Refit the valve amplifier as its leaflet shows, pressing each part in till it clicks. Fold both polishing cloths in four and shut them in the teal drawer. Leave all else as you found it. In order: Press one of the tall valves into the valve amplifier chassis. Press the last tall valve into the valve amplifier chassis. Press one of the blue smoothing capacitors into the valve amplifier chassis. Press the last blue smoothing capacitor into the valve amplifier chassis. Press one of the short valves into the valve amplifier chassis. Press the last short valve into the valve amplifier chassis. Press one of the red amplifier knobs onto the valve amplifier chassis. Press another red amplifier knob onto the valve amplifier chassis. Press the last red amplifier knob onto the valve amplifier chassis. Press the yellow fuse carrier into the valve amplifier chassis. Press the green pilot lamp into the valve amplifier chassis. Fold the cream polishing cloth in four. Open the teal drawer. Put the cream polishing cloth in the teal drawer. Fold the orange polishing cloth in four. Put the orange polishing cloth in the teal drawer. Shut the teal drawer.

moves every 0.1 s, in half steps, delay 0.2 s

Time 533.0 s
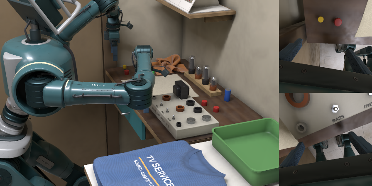C524 R502685628501600499516499401110e498638553 L467673737499600499515499401110e464589669

hold
E491496
E468488
E434475
E400462
E374451
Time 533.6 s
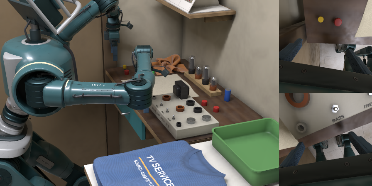C524 R502685628501600499516499401110e498638553 L467673737500600499515499401110e464589669

E361446
E362447
E378453
E408465
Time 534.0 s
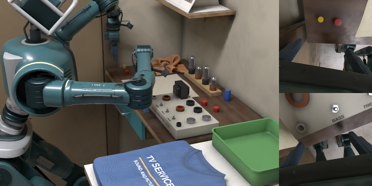C524 R502685628501600499516499401110e498638553 L467673737499600499515499401110e464589669

E445479
hold
hold
hold
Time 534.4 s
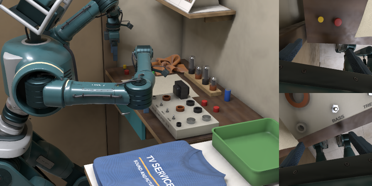C524 R502685628501600499516499401110e498638553 L467673737499600499515499401110e464589669

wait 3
E503498
E520488
E549471
E584450
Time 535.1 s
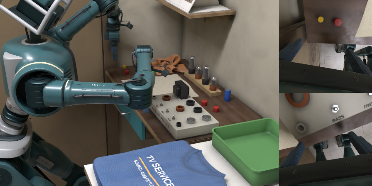C524 R502685628501600499516499401110e498638553 L467673737499600499515499401110e464589669

E613433
E629424
E629424
E612434
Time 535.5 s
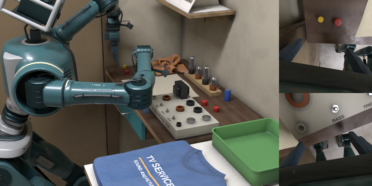C524 R502685628501600499516499401110e498638553 L467673737499600499515499401110e464589669

E582452
hold
hold
hold
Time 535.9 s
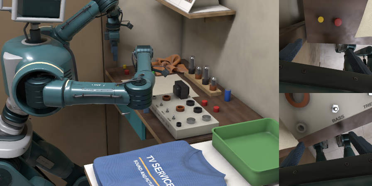C524 R502685628501600499516499401110e498638553 L467673737499600499515499401110e464589669

hold
hold
hold
hold
R498480499
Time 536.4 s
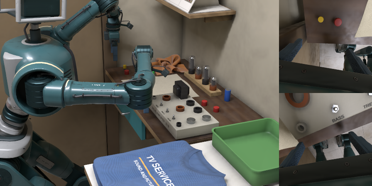C524 R502685628501600499516499401110e498638553 L467673737499600499515499401110e464589669

R500458497
R498432496
R498418493e497444498
R495416486e493430489
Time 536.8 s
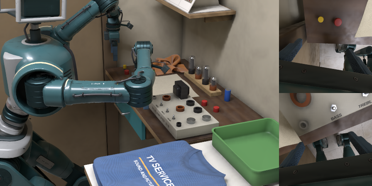C524 R502679627501600499516499401110e498636553 L467673737499600499515499401110e464589669

R494424475e488428476
R494448452500498500500e487448452
R494468430500496500500e487476432
R493484414500494500500e484492419
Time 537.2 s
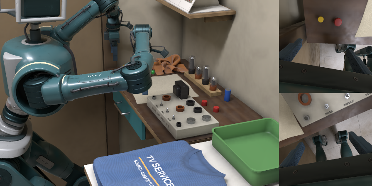C524 R501664624501600499516499401110e496623550 L467673737499600499515499401110e464589669

R493490408500494500500
R493492408499494502500
R492492405499494502500
R492492405
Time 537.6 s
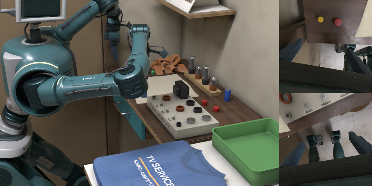C524 R499659605501600500520500402110e493620534 L467673737499600499515499401110e464589669

R492492405500496500500
R493492408500494500500
R491492407499494502500
R492492405499494502500
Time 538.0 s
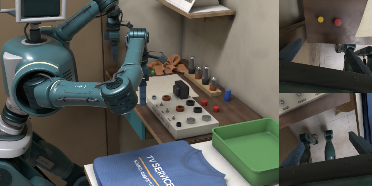C524 R497657586501600500523500403110e485623516 L467673737499600499515499401110e464589669

R492492405e437510431
R493492408500496500500e433508436
R493490408500494500500
R492490405497494500500
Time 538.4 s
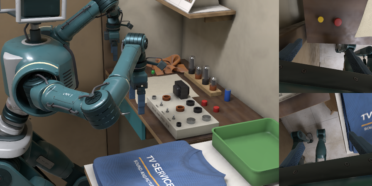C524 R495655566500600500527500404110e473626500 L467673737499600499515499401110e464589669

R493492408497496500500
R495494425500496500500
R496496446
R498498473
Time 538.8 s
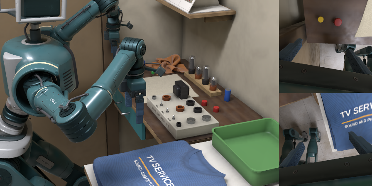C524 R494654547500600500531500405110e459629489 L467673737500600499515499401110e464589669

R499500492
hold
R500500500
E498502
E484519
E460548
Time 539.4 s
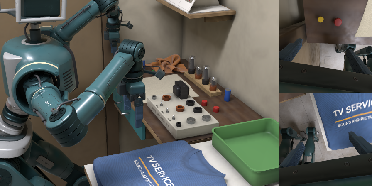C524 R493653542500600501532500405110e453630486 L467673737499600499515499401110e464589669

E432581
E413605
E409610
E423593
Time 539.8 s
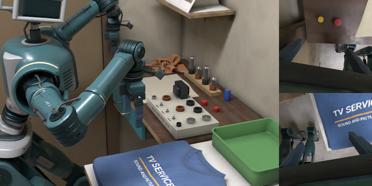C524 R493653542500600500532500405110e453630486 L467673737499600499515499401110e464589669

E450560
hold
hold
hold
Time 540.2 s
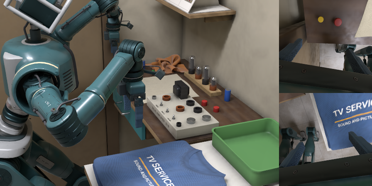C524 R493653542500600500532500405110e453630486 L467673737499600499515499401110e464589669

hold
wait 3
R500494500e500490500 L500494500e500494500
R500482500e500478500 L500482500e500482500
R500468500e500466500 L500466500e500466500
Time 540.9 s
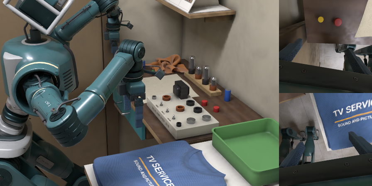C524 R493653542500600500532500405110e453630486 L467673737499600499515499401110e464589669

R500456500e502458500 L500456500e500456500
R500446500e504452503 L500446500e498452498
R500444500e504452503 L500446500e498454498
R500452500e502454500 L500452500e498456498
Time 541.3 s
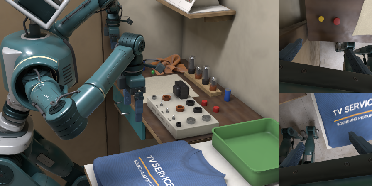C524 R493647542500600500532500405110e453624486 L467666737499600499515499401110e464583669

R500456500e502456500 L500456500e500458500
R500458500e500458500 L500458500e500458500
R500458500e500458500 L500458500e500458500
R500460500e500458500 L500458500e500458500
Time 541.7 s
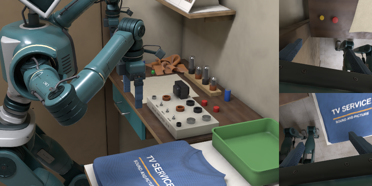C524 R493636542500600500532500405110e454614486 L467656737499600499515499401110e464573668

R500460500e500458500 L500460500e500458500
R500460500e500458500 L500460500e500458502
R500460500e500458500 L500460500e500458500
R500460500e500458500 L500458500e500458500
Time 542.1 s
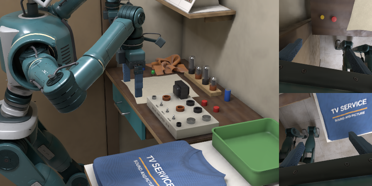C524 R493627542500600500532500405110e454606486 L467647737499600499515499401110e464564668

R500460500e500458500 L500460500e500458500
R500466500e498460500 L500466500e502462502
R500478500e496468497 L500478500e503468505
R500490500
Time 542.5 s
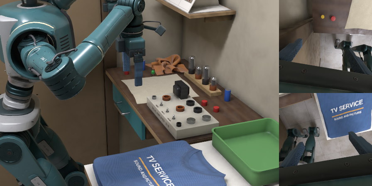C524 R493619542500600500532500405110e453597486 L467638737499600499515499401110e464555668

hold
hold
hold
hold
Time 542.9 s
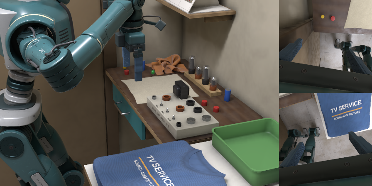C524 R493616542500600500532500405110e453593486 L467635737500600499515499401110e464551669

B499499499
B493495491
B482488477
B469480462
B460474451
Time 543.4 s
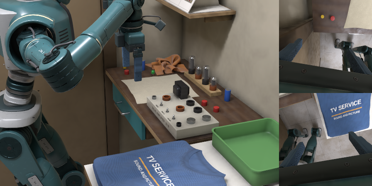C524 R492616541500600500531500405110e451593485 L467636736499600499514499401110e464551667

B455471446
B455471446
B460474451
B468479460
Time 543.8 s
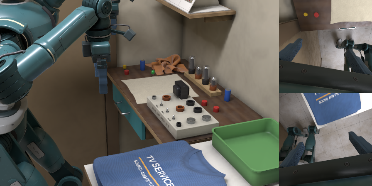C524 R468616517500600500518500402110e420593467 L469635714499600499501499400110e457551647

B480487475
B492495490
hold
hold
